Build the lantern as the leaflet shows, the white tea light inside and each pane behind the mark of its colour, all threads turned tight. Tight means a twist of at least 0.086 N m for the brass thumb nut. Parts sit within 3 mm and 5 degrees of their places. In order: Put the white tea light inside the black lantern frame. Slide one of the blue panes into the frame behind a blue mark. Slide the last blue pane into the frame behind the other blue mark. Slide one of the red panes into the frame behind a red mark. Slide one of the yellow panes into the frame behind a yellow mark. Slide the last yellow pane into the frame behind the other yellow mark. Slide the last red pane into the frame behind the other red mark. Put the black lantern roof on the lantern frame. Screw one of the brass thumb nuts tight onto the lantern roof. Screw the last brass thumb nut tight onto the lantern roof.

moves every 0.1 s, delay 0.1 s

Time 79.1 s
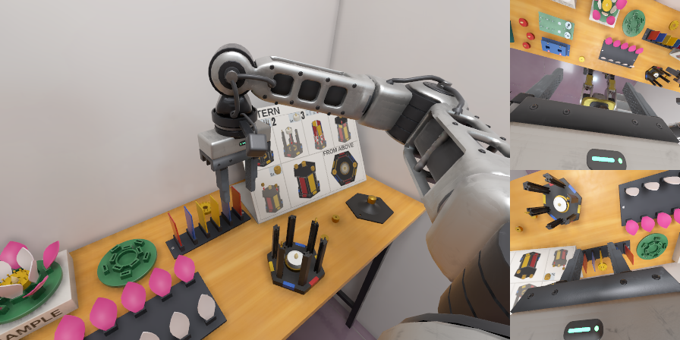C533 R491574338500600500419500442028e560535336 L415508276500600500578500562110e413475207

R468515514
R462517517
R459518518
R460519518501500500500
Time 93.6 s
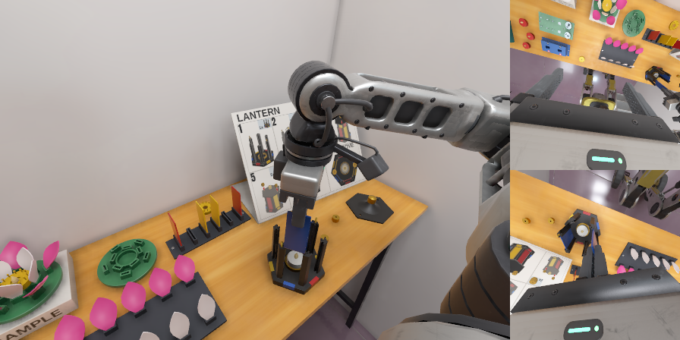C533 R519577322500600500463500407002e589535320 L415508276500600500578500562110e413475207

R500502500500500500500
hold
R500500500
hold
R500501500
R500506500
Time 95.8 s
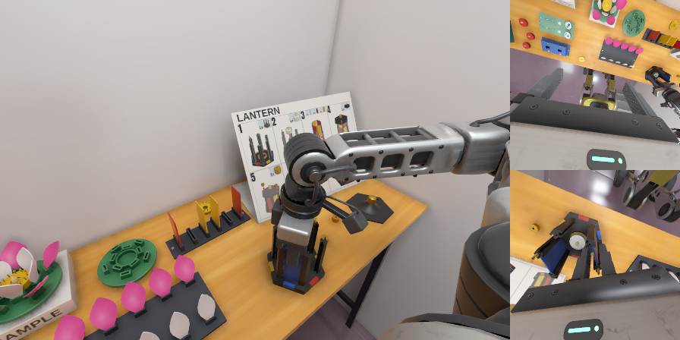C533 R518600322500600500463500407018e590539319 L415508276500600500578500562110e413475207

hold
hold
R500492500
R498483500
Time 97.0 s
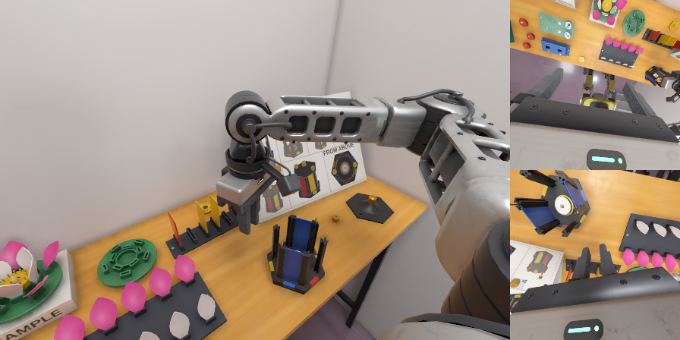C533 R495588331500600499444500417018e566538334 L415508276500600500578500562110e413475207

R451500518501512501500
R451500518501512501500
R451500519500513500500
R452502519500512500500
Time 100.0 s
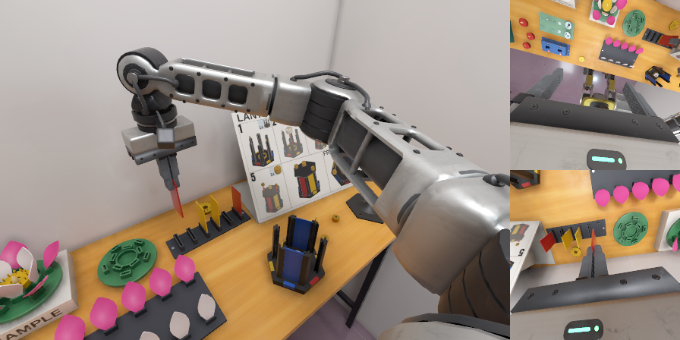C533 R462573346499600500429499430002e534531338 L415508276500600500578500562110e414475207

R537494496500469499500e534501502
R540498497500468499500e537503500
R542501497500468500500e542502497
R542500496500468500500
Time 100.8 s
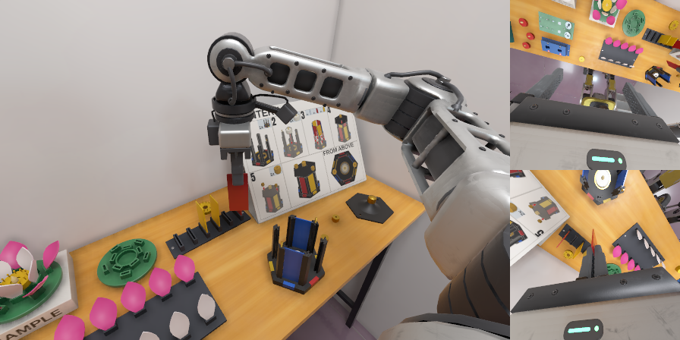C533 R497571342500600500516500401002e568533333 L415508276500600500578500562110e413475207

R539500496500471499500
R534501497500474499500
R525504498500480500500
R517508499499487500500
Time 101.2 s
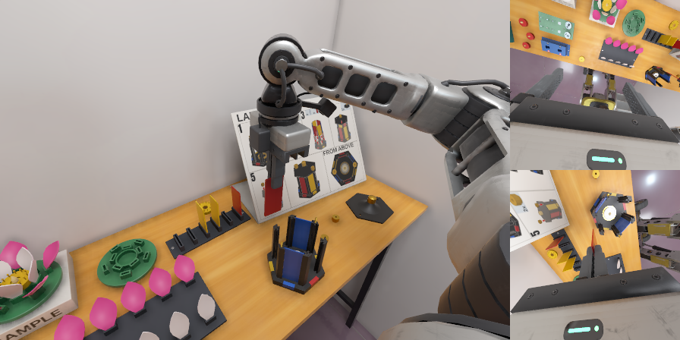C533 R511571341500600500551500414002e580534327 L415508276500600500578500562110e413475207

R508510499499493499500
R502510500
R500506500
R500502500
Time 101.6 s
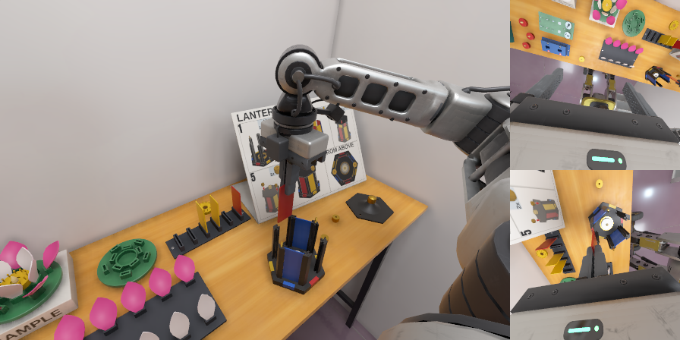C533 R516575340501600499562499422002e584535324 L415508276500600500578500562110e413475207

hold
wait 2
R500502501
R501505501500501500500
R501505501
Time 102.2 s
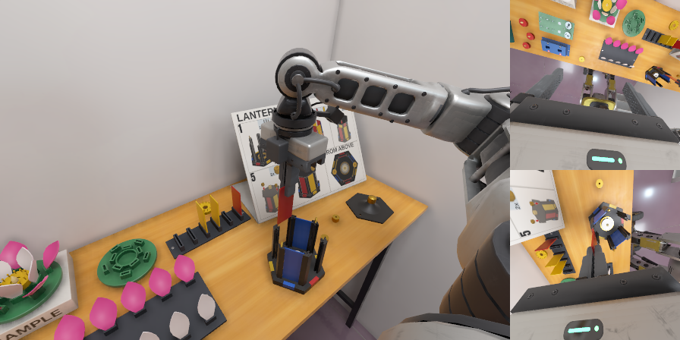C533 R516576340501600499562499421002e584536324 L415508276500600500578500562110e413475207

R501504501
hold
hold
R500503501
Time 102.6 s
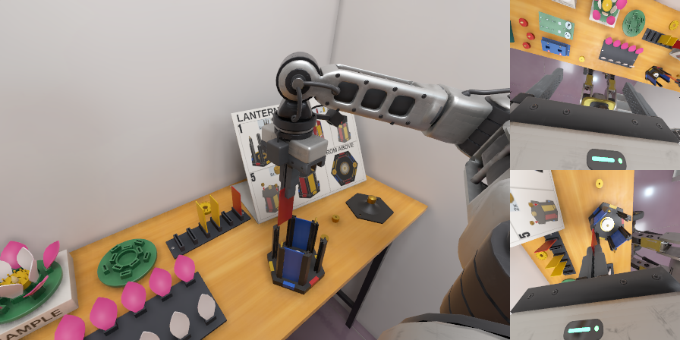C533 R516576341500600499561499421002e585536324 L415508276500600500578500562110e413475207

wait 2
R500505501
R501507502
R501509502
R501510502
R501512502
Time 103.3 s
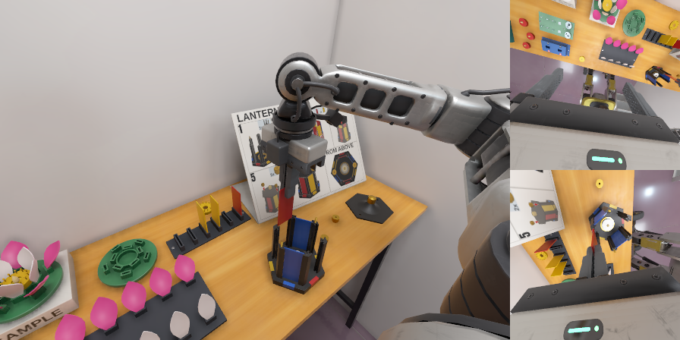C533 R516576341500600499561499421002e584536325 L415508276500600500578500562110e413475208

R501513502
hold
hold
R501510502
R501507501
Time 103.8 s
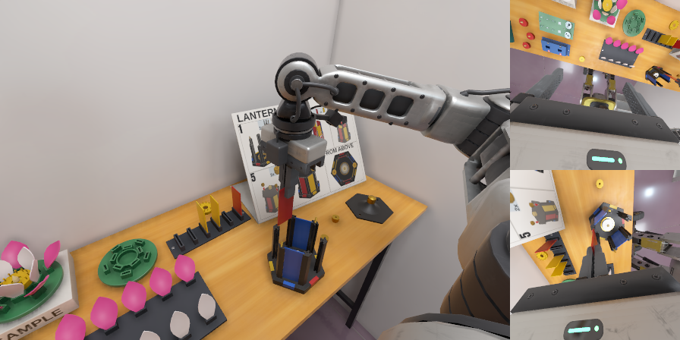C533 R516577341501600500561499421002e584536325 L415508276500600500578500562110e413475208

hold
hold
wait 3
R501508502
R501510503
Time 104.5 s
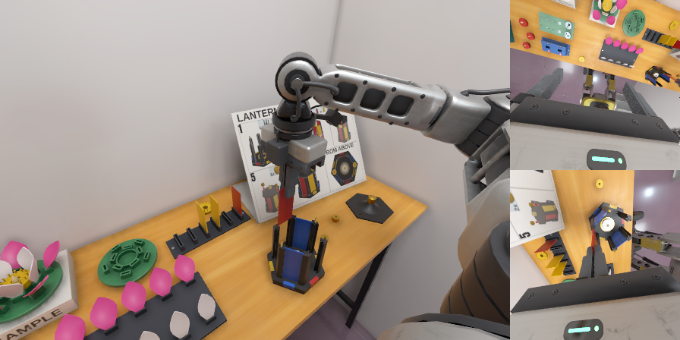C533 R516576341501600500561499421002e584536324 L415508276500600500578500562110e413475208

R501512502
R501513502
R501515502
R502516502
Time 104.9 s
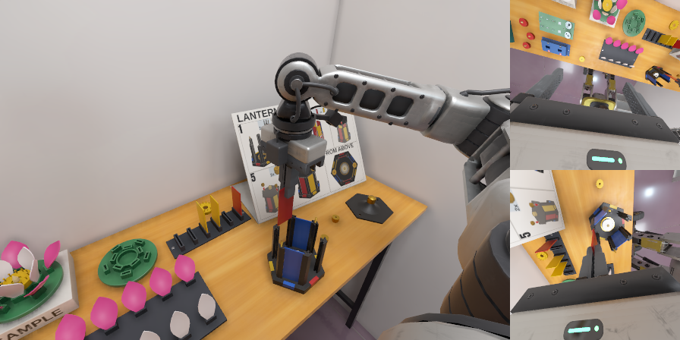C533 R516577341501600500561499421002e584536325 L415508276500600500578500562110e413475208

hold
R501508502
hold
hold
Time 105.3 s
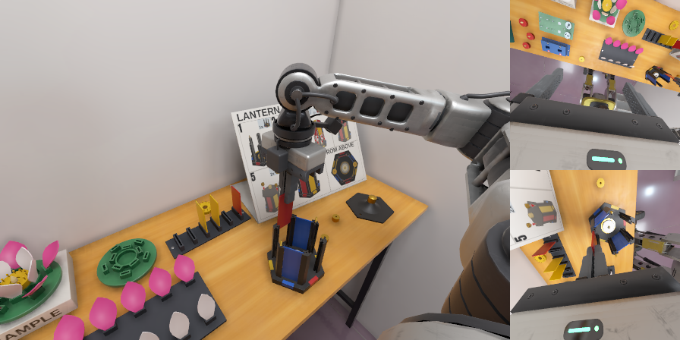C533 R516580341500600499561500421002e585536323 L415507276500600500578500562110e413475207

R501506500
R501513500
R500521500
R500528500
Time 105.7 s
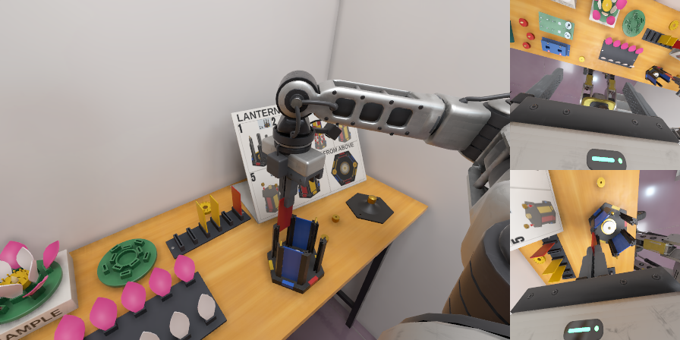C533 R516585341500600500561500421002e586537323 L415507276500600500578500562110e413475207

R500531500
R500530501500499500500
R500525501
R500520501
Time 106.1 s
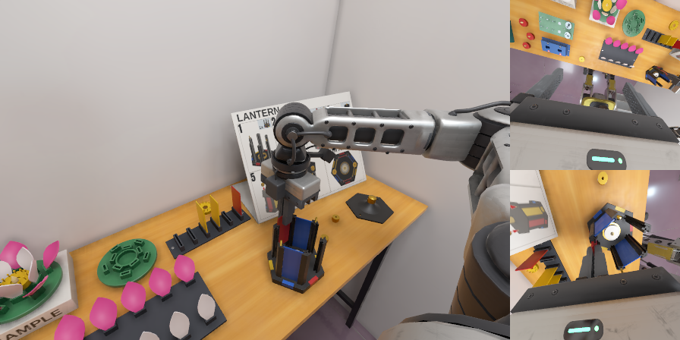C533 R516598341500600500562500421002e586540323 L415508276500600500578500562110e413475207

R500514501
R500510501
hold
hold
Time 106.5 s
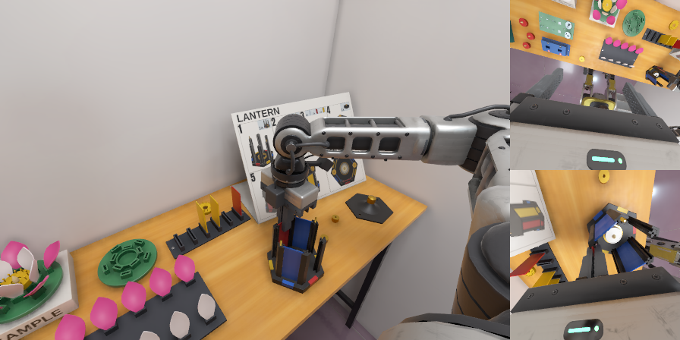C533 R516600342500600500562500421002e585540324 L415508276500600500578500562110e413475208

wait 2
R500505501499500500516
R500502501
R500501500500500500500
hold
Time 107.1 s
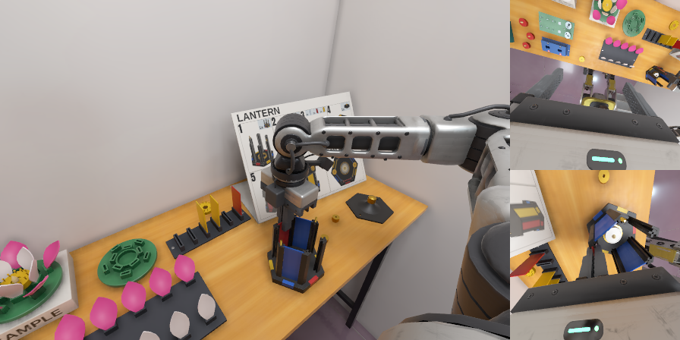C533 R516600342501600500562499421002e585540323 L415508276500600500578500562110e413475208

hold
hold
hold
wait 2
R500491500
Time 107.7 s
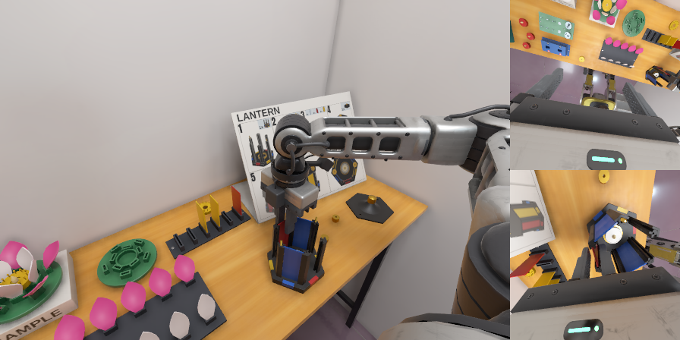C533 R516600341500600500562500421018e586540323 L415507276500600500578500562110e413475207

R499482501500499500500
R493474502500495500500
R486472504500490500500e487494510
R477480508500480500500e480495514
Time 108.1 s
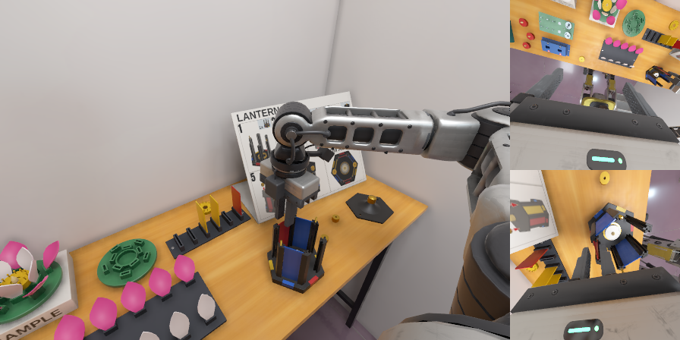C533 R515593342500600500564500423018e585539324 L415507276500600500578500562110e413475207

R469491510500470500500
R464497510500466500500
R462499511500466500500
R463500511500466500500
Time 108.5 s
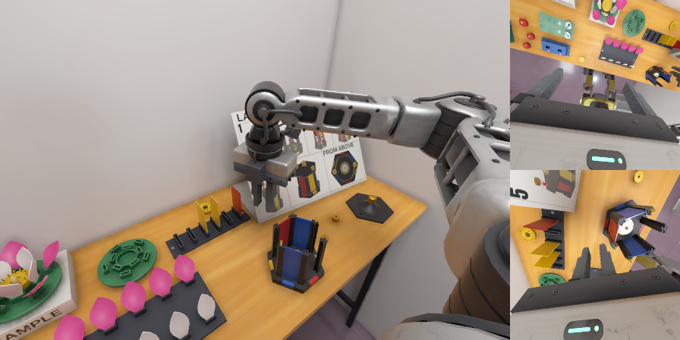C533 R500588346500600500591500460018e569539333 L415507276500600500578500562110e413475207

R463500512500466500500
R462499512500466501500
R462499511500466501500
R463500511501466501500
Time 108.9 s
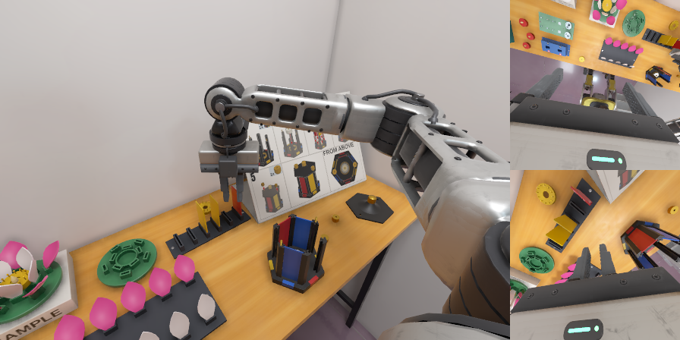C533 R486587351500600499600500503018e556539336 L415507276500600500578500562110e413475207

R465502511501466500500
R470510509501471500500
R477519507500479500500
R487527504500488500500
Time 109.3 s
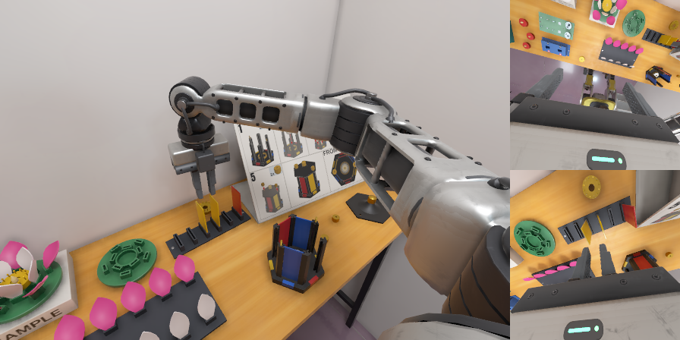C533 R471589356501600500587500549018e541540338 L415508276500600500578500562110e413475207

R495529502
R499524500
R501516500
R500507500
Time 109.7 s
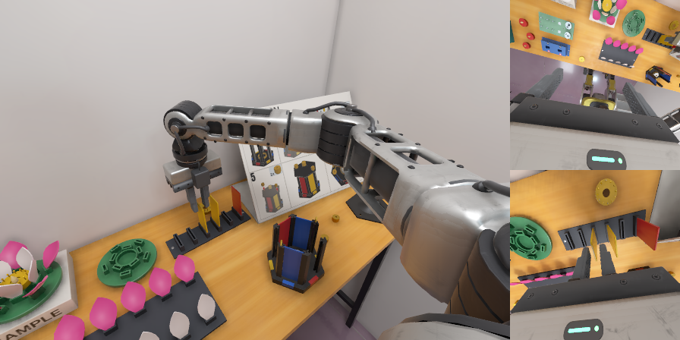C533 R468600357501600500581499559018e537545338 L415507276500600500578500562110e413475207

hold
R500500500
hold
R500500500500500500482
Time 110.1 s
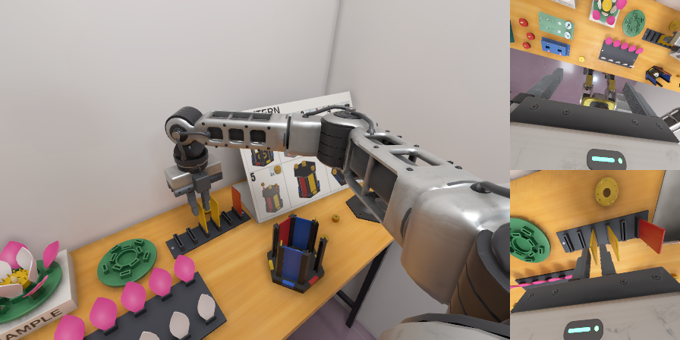C533 R468602357501600500581500558018e537545338 L415508276500600500578500562110e413475207

hold
hold
hold
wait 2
R500492500500500501500
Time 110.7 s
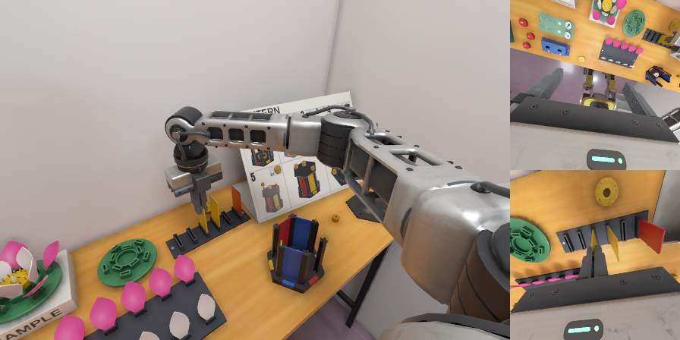C533 R468602357501600500581500558002e537545338 L415508276500600500578500562110e413475207

R500482500e504489501
R500470500
R501460499
R504453497
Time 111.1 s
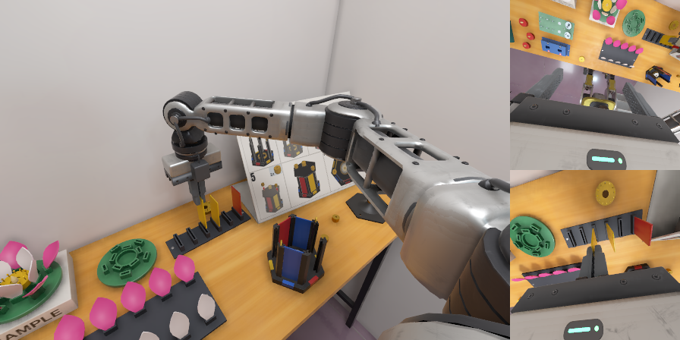C533 R468590357500600500581500558002e538540338 L415508276500600500578500562110e413475207

R510451494500501500500
R522458488500506500500
R534469481500512500500
R542483476499515500500
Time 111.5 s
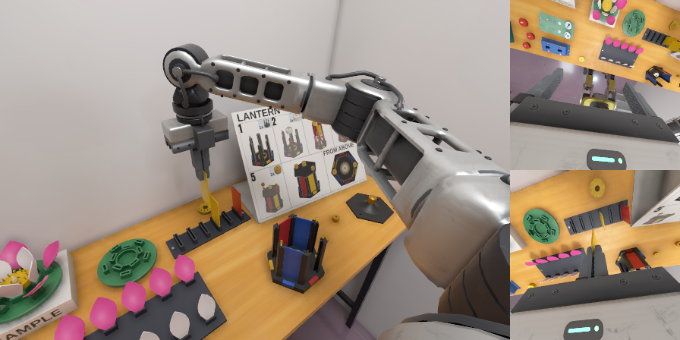C533 R477572351499600501586500551002e547533338 L415508276500600500578500562110e414475207

R546494474499515499500
R547499473499515499500
R546500473499515500500
R545501474499514500500
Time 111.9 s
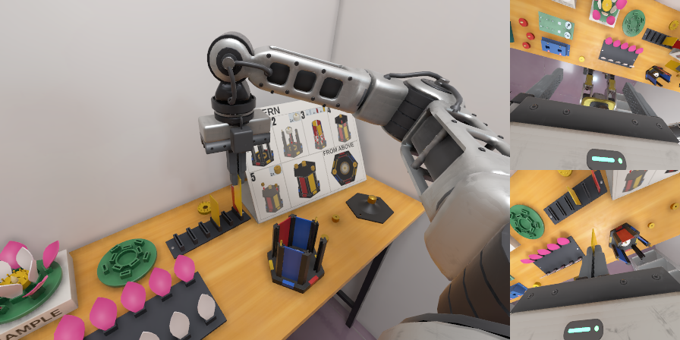C533 R496570340499600501595501530002e566533333 L415508276500600500578500562110e413475207

R541502476499513499500
R532505481499511499500
R523509486499508499500
R513511493
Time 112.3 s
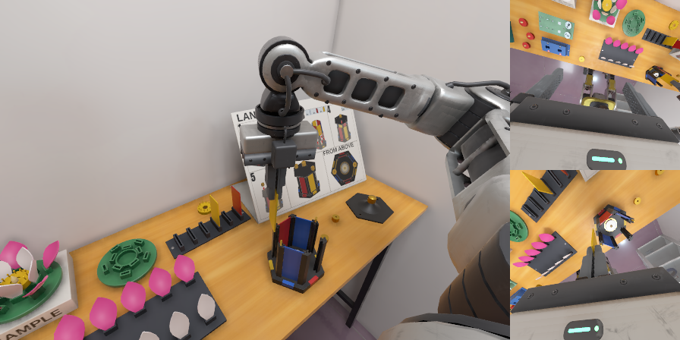C533 R510571332500600500599500516002e578534328 L415508276500600500578500562110e413475207

R505511498
R500507499
hold
R500500500
